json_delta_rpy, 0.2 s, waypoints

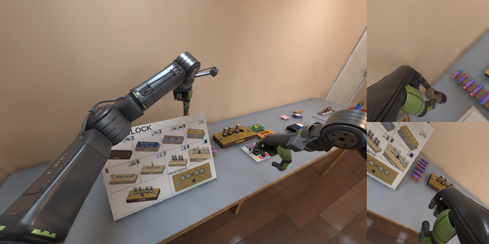R 479 -193 979, -1 -2 -100, 86 51 -1, 17, tips 17 24 106, 17 70 108, 6 44 74, -10 41 66, -22 39 60. L 664 131 1067, 1 -1 -100, -92 -39 -1, 12, tips 16 -29 124, 15 -67 125, 7 -45 63, -10 -43 56, -22 -42 51. Base. Camera 109 23 1327, 84 18 -52, 21 -98 0

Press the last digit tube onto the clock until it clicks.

{"right": {"position": {"x": 1.2, "y": -2.7, "z": -1.3}, "rotation": {"roll": 0.2, "pitch": 0.1, "yaw": 0.0}, "thumb": {"thumb_x": -0.1, "thumb_y": -0.6, "thumb_z": 0.2}, "index": {"index_x": -0.2, "index_y": -0.2, "index_z": -0.1}, "middle": {"middle_x": 0.0, "middle_y": 0.4, "middle_z": -0.7}, "ring": {"ring_x": 0.0, "ring_y": 0.1, "ring_z": 0.0}, "little": {"little_x": 0.3, "little_y": 0.0, "little_z": 0.1}}, "left": {"position": {"x": 1.1, "y": -3.1, "z": -0.5}, "rotation": {"roll": 0.1, "pitch": 0.0, "yaw": 0.0}, "grip": 0.00, "thumb": {"thumb_x": 1.1, "thumb_y": -11.0, "thumb_z": -3.0}, "index": {"index_x": 1.7, "index_y": 10.3, "index_z": -2.0}, "middle": {"middle_x": 0.0, "middle_y": 0.0, "middle_z": -0.1}, "ring": {"ring_x": -0.1, "ring_y": -0.2, "ring_z": -0.1}, "little": {"little_x": 0.6, "little_y": -0.2, "little_z": 0.8}}, "base": {"forward": 13.2, "left": -28.5, "turn_left": 0.9}}
